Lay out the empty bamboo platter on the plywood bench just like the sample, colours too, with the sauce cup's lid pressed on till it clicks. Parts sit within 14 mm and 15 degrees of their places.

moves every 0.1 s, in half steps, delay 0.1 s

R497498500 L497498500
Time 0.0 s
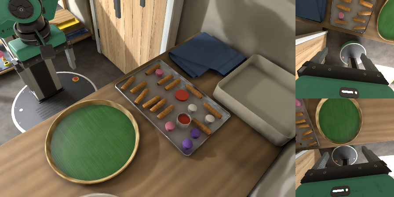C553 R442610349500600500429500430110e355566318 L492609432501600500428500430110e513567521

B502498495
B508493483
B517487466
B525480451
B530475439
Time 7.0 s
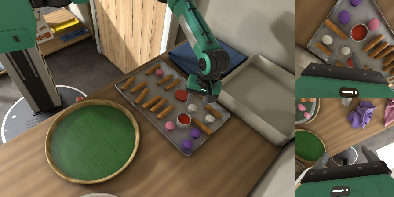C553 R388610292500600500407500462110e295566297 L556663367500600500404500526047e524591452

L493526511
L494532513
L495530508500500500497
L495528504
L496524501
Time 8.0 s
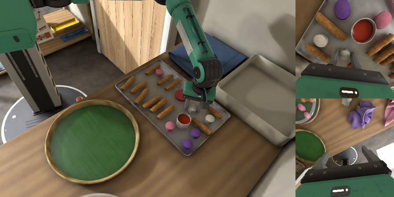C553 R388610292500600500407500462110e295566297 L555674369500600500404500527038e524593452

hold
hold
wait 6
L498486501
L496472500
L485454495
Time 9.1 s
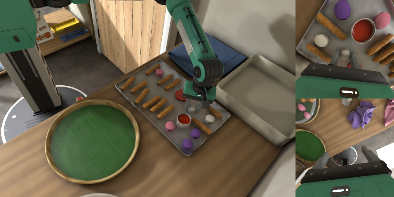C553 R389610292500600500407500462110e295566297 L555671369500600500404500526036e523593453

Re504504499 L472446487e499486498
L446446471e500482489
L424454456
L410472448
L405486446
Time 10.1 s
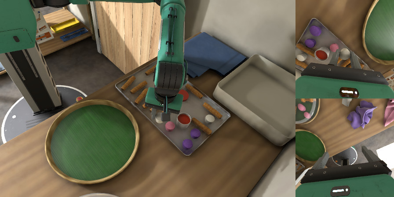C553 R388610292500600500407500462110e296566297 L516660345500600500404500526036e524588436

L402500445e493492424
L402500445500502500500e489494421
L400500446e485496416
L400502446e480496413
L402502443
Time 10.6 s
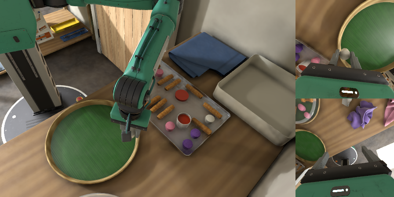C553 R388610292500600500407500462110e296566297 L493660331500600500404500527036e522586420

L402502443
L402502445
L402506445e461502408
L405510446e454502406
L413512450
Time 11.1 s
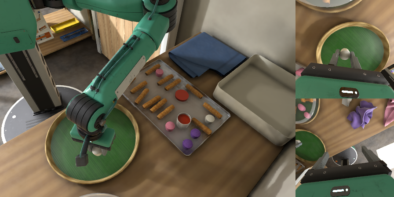C553 R388610292500600500407500462110e296566297 L466662315500600500404500527036e512586392

L422516459
L441514469
L460514479
L479508489
hold
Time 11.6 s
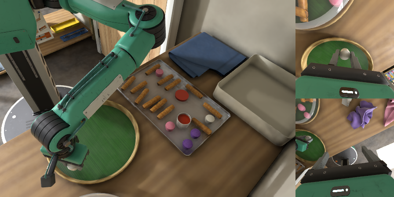C553 R388610292500600500407500462110e296567297 L452666307500600500404500527036e505589381

hold
hold
hold
L501500502
L501500504
hold
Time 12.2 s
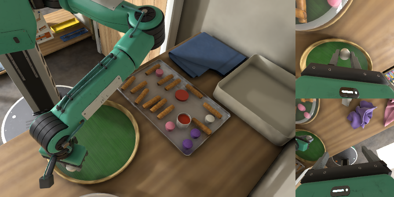C553 R388610292500600500407500462110e296567297 L452667307500600500404500527036e505589380

L501498502
hold
hold
L503510497
L508520493
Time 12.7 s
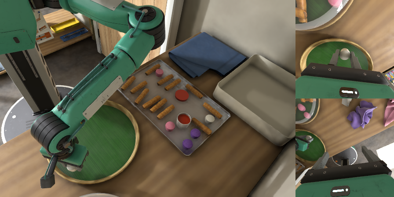C553 R388610292500600500407500462110e296567297 L453667307500600499404500527036e505590380

L506526493502498499500
L503522497500498500500e495510493
L499516503e495506493
L501508502
L499504503
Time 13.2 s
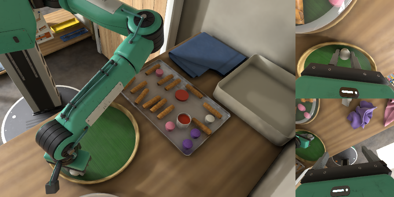C553 R388610292500600500407500462110e296566297 L454672306500600500404500527036e504592379

hold
hold
hold
L501498502500500500508
L501494502
L499484503
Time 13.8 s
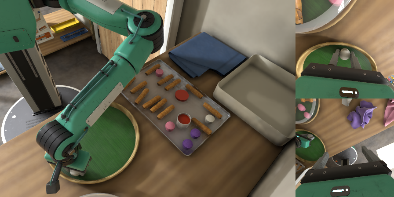C553 R388610292500600500407500462110e296566297 L454673306500600500404500527044e504592379

L499472503
L506458504
L519448510500500500503
L546452521e525476538
L575464534e536482557
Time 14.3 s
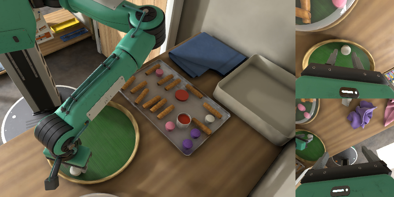C553 R388610292500600500407500462110e296566297 L457664307500600500404500527047e507587384

L593478542e541494568
L598488544e536496568
L600496544
L598496544
L598498544
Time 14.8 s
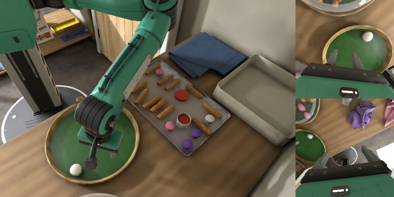C553 R388610292500600500407500462110e296567297 L481660317500600500404500527047e517586403

L598500544e522500564
L600498544
L598496544
L596498545
L597500542
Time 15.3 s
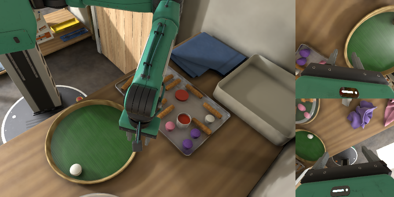C553 R388610292500600500407500462110e296567297 L507660329500600500404500527047e522588420

L597500542e507500542
L598498544
L598498544
L596500545
L597500542497500499500
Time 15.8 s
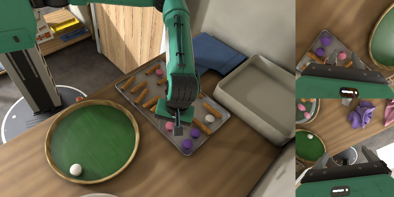C553 R388610292500600500407500462110e296566297 L533661340500600501404500527047e524589432

L597500542e501504521
L595500543e500500513
L595500543e501500502
L588502540
L577504533
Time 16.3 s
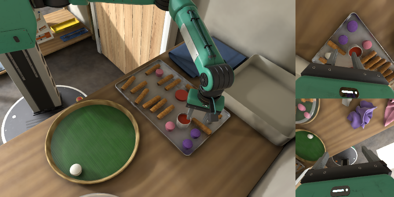C553 R388610292500600500407500462110e296566297 L556662350500600500404500527047e524590436

L557504527
L539504519
L519502510
L505498502
L498496501
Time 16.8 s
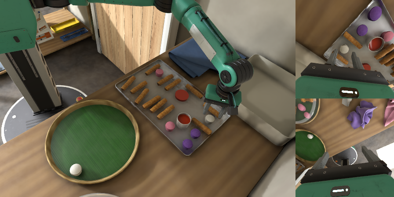C553 R388610292500600500407500462110e295566297 L571663357500600500404500527047e524591435

hold
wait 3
L496496500
hold
hold
hold
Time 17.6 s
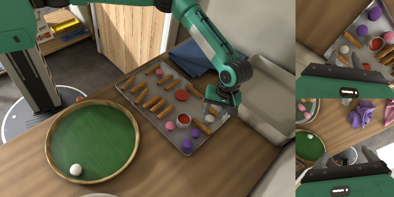C553 R388610292500600500407500462110e295566297 L571663356500600500404500527047e524591435

L499512503
L499526503
L499532503
L498530501
L497526503
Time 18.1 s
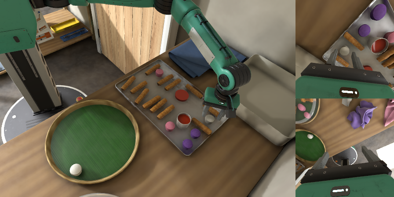C553 R389610292500600500407500462110e296566297 L571669357500600500404500527047e524593434

L497522503500500500497
L499514503
L498508501500500500497
L497502499
L498498501499500498497
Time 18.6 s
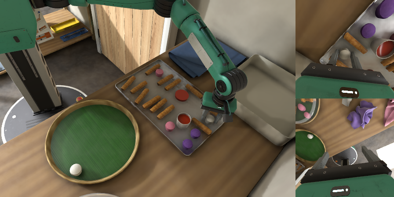C553 R388610292500600500407500462110e295566297 L571674357500600500404500527040e524595434

L498496501
L496496501500500500497
hold
L498498501
hold
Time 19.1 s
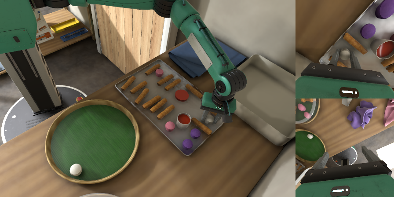C553 R388610292500600500407500462110e295566297 L571674357500600500404500527035e524595434

hold
L499486503
L496470501e501488497
L489452498e501482502
L474442493e500480504
L445446484e500484511
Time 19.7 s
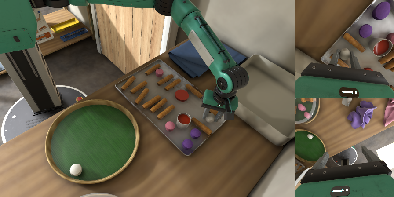C553 R389610292500600500407500462110e295566297 L570669356500600500404500527035e524592435

L418456475e500484506
L400472467
L395484465
L391494466
L391498466
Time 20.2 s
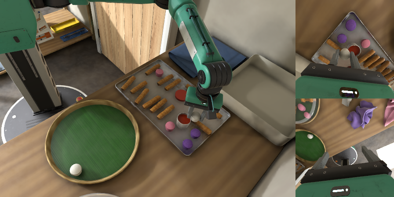C553 R388610292500600500407500462110e296567297 L547660348500600500404501526035e524589437

L390500464e499496468
L392498462e497490458
L392498464
L393500466
L392498464
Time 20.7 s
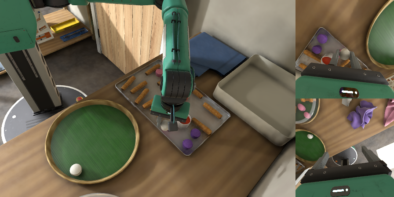C553 R388610292500600500407500462110e296567297 L522660340500600500404500526035e524588431

L390500464503502501500
L390502464e488492434
L390500464500500500500
L392500464
L393504466
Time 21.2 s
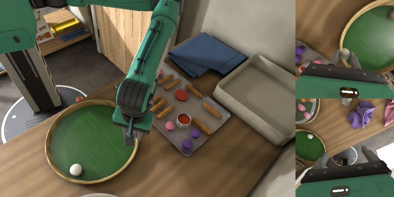C553 R388610292500600500407500462110e296566297 L492661329500600500404500527035e520587413

L392506464e471496419
L395506465
L403506468
L413508473
L433512480
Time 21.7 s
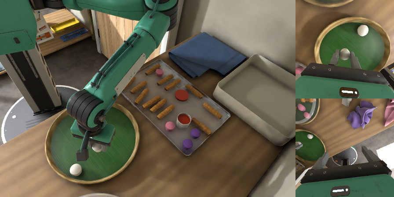C553 R388610292500600500407500462110e296567297 L468663320500600500404500527035e515587397

L454512485
L476508494
hold
hold
hold
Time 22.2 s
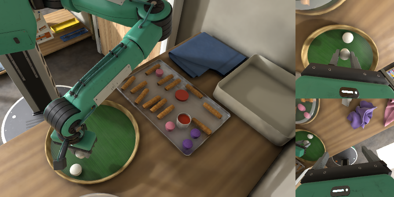C553 R388610292500600500407500462110e296567297 L457665317500600500404500527035e511588390

hold
hold
L500498500
hold
L501498502
hold
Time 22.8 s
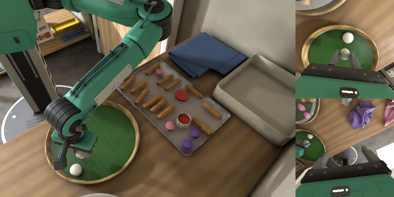C553 R388610292500600500407500462110e296567297 L458665317500600500404500527035e511588390

hold
L498506501
L498516501
L499522503502500499500
L499522503
